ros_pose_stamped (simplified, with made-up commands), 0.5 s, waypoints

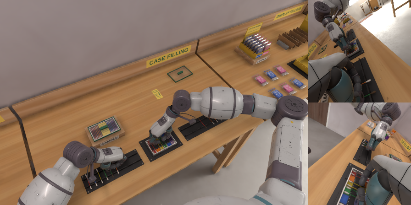R 626 -185 22, -7 0 -100, 9 100 -1, 0, tips 24 44 133, 27 72 135, 9 54 92. L 625 63 21, -1 0 -100, -4 100 0, 0, tips 24 -50 132, 28 -66 134, 9 -54 85. Base. Camera 200 160 1025, 51 -35 -79, -53 -85 3
right_pose: {position: {x: 0.6262, y: -0.1849, z: 0.0222}, orientation: {x: -0.047, y: -0.998, z: 0.004, w: 0.035}}
right_gripper: {position: 0.0000}
right_thumb: {thumb_x: 0.0237, thumb_y: 0.0442, thumb_z: 0.1328}
right_index: {index_x: 0.0269, index_y: 0.0724, index_z: 0.1352}
right_middle: {middle_x: 0.0089, middle_y: 0.0541, middle_z: 0.0923}
left_pose: {position: {x: 0.6253, y: 0.0630, z: 0.0207}, orientation: {x: 0.022, y: -1.000, z: 0.001, w: 0.006}}
left_gripper: {position: 0.0000}
left_thumb: {thumb_x: 0.0243, thumb_y: -0.0497, thumb_z: 0.1320}
left_index: {index_x: 0.0278, index_y: -0.0656, index_z: 0.1343}
left_middle: {middle_x: 0.0090, middle_y: -0.0544, middle_z: 0.0848}
base: {forward: 0.0000, left: 0.0000, turn_left: 0.000}

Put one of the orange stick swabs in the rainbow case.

right_pose: {position: {x: 0.6208, y: -0.2627, z: 0.0368}, orientation: {x: -0.046, y: -0.998, z: 0.004, w: 0.032}}
right_thumb: {thumb_x: 0.0238, thumb_y: 0.0449, thumb_z: 0.1328}
right_index: {index_x: 0.0267, index_y: 0.0724, index_z: 0.1351}
right_middle: {middle_x: 0.0089, middle_y: 0.0540, middle_z: 0.0922}
left_pose: {position: {x: 0.6262, y: 0.0087, z: 0.0320}, orientation: {x: 0.022, y: -1.000, z: 0.000, w: 0.006}}
left_thumb: {thumb_x: 0.0247, thumb_y: -0.0532, thumb_z: 0.1311}
left_index: {index_x: 0.0278, index_y: -0.0636, index_z: 0.1335}
left_middle: {middle_x: 0.0090, middle_y: -0.0554, middle_z: 0.0816}
base: {forward: -0.0005, left: 0.0000, turn_left: 0.000}
